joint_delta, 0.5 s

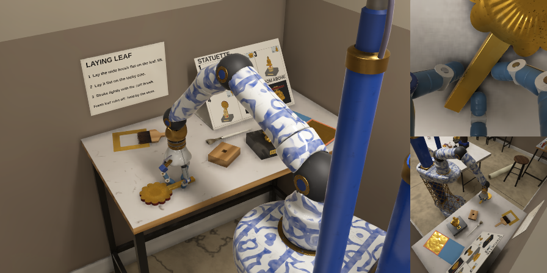R joints 14 60 12 82 -16 40 18, 596 -58 813, 0 0 -100, 97 -24 0, 32, tips 0 -25 145, 20 12 145, -21 12 144. Torso joints 589. Base. Camera -294 720 1763, 59 -60 -55, -73 -69 -3

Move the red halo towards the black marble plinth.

R499502499499499497500503t500498502i498499502m498502502 B500500500
